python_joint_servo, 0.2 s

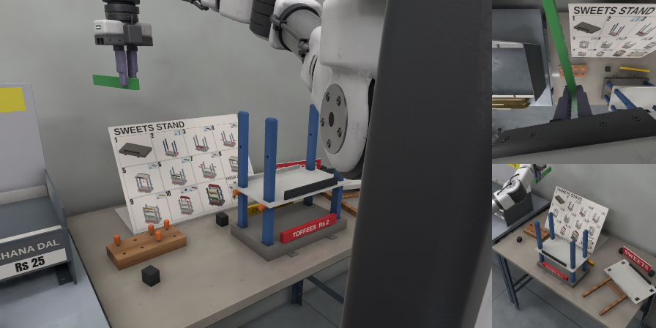R joints 29 110 -85 61 -75 103 22, 859 42 401, 1 0 -100, 23 -97 0, 11. Torso joints 664. Base. Camera 69 283 457, 77 -56 -31, -58 -81 1
arm.servo_j([0.501, 1.915, -1.478, 1.064, -1.308, 1.805, 0.384])
arm.gripper.move(0.011)
torso.move(0.664)
base.move(0.000, 0.000, 0.000)

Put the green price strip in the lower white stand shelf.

arm.servo_j([0.653, 1.922, -1.440, 1.187, -1.283, 1.810, 0.365])
arm.gripper.move(0.000)
